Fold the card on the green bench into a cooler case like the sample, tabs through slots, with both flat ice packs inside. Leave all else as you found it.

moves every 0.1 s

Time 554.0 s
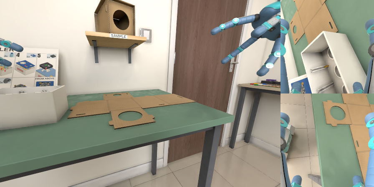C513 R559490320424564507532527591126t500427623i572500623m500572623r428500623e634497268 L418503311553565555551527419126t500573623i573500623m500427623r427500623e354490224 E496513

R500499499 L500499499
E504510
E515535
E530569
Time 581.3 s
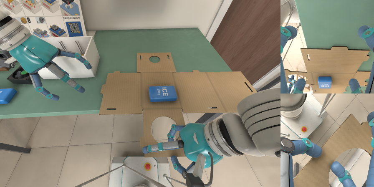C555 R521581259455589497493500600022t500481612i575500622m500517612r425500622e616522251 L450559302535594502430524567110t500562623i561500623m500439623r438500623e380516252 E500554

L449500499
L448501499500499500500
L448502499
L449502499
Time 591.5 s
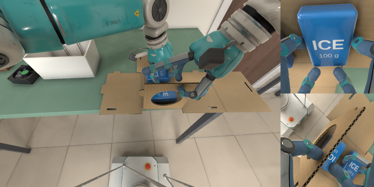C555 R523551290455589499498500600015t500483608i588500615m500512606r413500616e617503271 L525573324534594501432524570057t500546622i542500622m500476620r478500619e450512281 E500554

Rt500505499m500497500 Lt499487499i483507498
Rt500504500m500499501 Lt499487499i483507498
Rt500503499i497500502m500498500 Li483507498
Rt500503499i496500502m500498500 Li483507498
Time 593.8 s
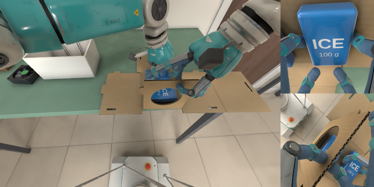C555 R523551290454589499498500600000t500491609i577500622m500505607r415500618e617504271 L525572324534594500432524570060t500549622i544500623m500475620r477500619e449512281 E500554

L499499500t500504500i504500500m500495500r495500500
L499498499t500512500i512500500m500477502r477500503
Lt500512500i514500500m500474503r472500504
L500496500t500506500i509500500m500476502r475500503
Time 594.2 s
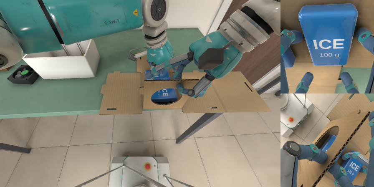C555 R523551290454589499498500600000t500491609i577500622m500505607r415500618e617504271 L525572324534594500432524570092t500560623i555500623m500455623r456500623e449512281 E500554

L500488500t500498500i502500500
L497479499t500488500i494500500m500507500r507500500e492502501
L488475496501498497500t500481500i487500500m500512500r512500500e477508499
L476476492502496495500t500483500i487500500e461514496
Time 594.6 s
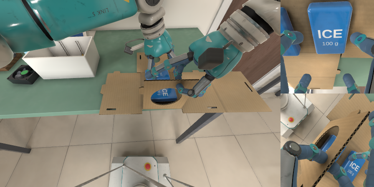C555 R523551290454589499498500600000t500491609i577500622m500505607r415500618e616504271 L521563323537593502432525568077t500547623i549500623m500456623r456500623e443513281 E500554

L462485488502494493500t500490500i487500500m500512500r512500500e448522487
L454496484502492490500i488500500m500511500r510500500
L450501483503492489500t500496500i488500500m500505500r505500500
L450502482504492489500t500496500i495500500m500505500r505500500
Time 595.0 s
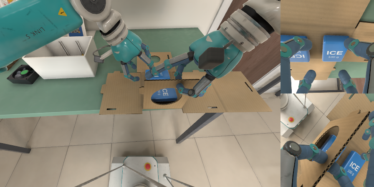C555 R523551290454589499498500600000t500491609i577500622m500505607r415500618e617504271 L501561317549586511428533561060t500539623i536500623m500465623r466500623e419524271 E500554

L454502479504491488500t500495500i495500500
L458503476503490487500t500495500i497500500
L463504475504490487500t500495500
L470504474504490487500t500499500i498500500m500503499r503500499
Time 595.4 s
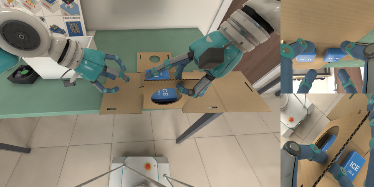C555 R523551290454589499498500600000t500491609i577500622m500505607r415500618e617504271 L484563307563574525427544552052t500533623i532500623m500468623r468500623e398531249 E500554

L475505472504490487500t500495499i492500498m500509498r509500498
L479506472504490487500t500499499i498500499m500503499r503500499
L482507472504489487500t500499500i501500500m500498500r498500500
L484507471504489487500m500495501r495500501
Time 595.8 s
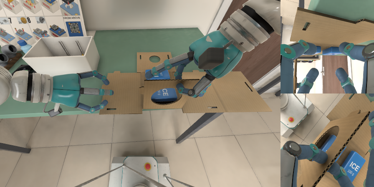C555 R523551290454589499498500600000t500491609i577500622m500505607r415500618e617504271 L475565295571559539429556543047t500532622i530500622m500471622r471500622e389533223 E500554

L485507471504490487500e489491448
L486507472504490486500e487487457
L488509473504489486500e487485466
L490512476504489487500
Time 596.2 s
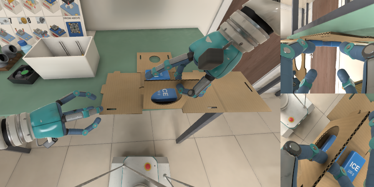C555 R523551290454589499498500600000t500491609i577500622m500505607r415500618e617504271 L469569283574541554436568536050t500532623i532500623m500468623r469500623e384528203 E500554

L493518481504489487500
L495524485504489487500e479489530
L496526491504490489500e492498532
L499524493504491490500e505507522
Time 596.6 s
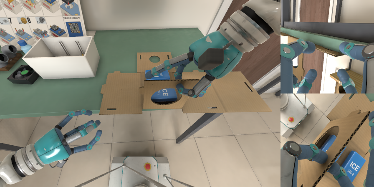C555 R523551290454589499498500600000t500491609i577500622m500505607r415500618e617504271 L467580277570524567445577530050t500532623i532500623m500468623r469500623e377524210 E500554

L501518494503493492500e511510511
L501512496502496494500e510509505
L501505499501498497500e506505502
L501501500
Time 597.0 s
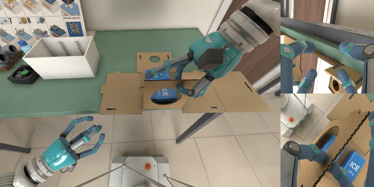C555 R523551290454589499498500600000t500491609i577500622m500505607r415500618e617504271 L468584276568517571449581529050t500532623i532500623m500468623r469500623e381527214 E500554

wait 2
Lt500499500
Lt500494502i498500502m500503502r502500502
Lt500476502i494500505m500506505r504500505
Lt500459496i490500507m500511507r510500506
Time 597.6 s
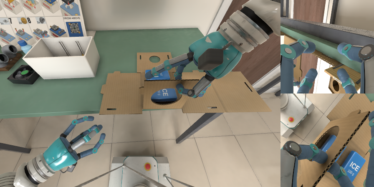C555 R523551290454589499498500600000t500491609i577500622m500505607r415500618e617504271 L468584276568518571449581529043t500526625i531500625m500469625r469500625e381527214 E500554

Lt500452486i486500505m500513505r514500505
Lt500464485i490500503m500510503r511500503
Li494500501r507500501
Lt500496497i496500500m500502500r504500500
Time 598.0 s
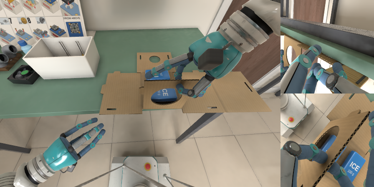C555 R523551290454589499498500600000t500491609i577500622m500505607r415500618e617504271 L468584276568518571449581529000t500482615i521500631m500476631r480500631e381527214 E500554

Lt500500499i496500497m500507496r505500497
Lt500507504i494500487m500510486r506500488
Lt500514507i497500472m500507471r503500472
Lt500515508i502500465m500502466r496500465
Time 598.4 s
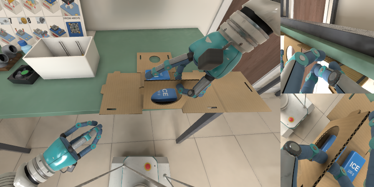C555 R523551290454589499498500600000t500491609i577500622m500505607r415500618e617504271 L468584276568518571449581529000t500485616i511500619m500479623r489500620e381527214 E500554

Lt500512506i507500473m500502468r492500472
Lt500506503i507500485m500501479r493500484
Lt500504501m500497493
Li503500498m500498497
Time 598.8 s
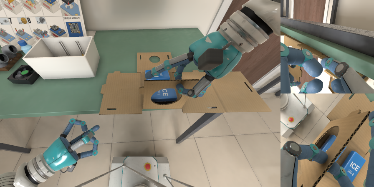C555 R523551290454589499498500600000t500491609i577500622m500505607r415500618e617504271 L468584276568518571449581529001t500497622i518500592m500482592r482500592e381527214 E500554

L500499501t500503501
L503499510r499500499
L506498519
L507497524
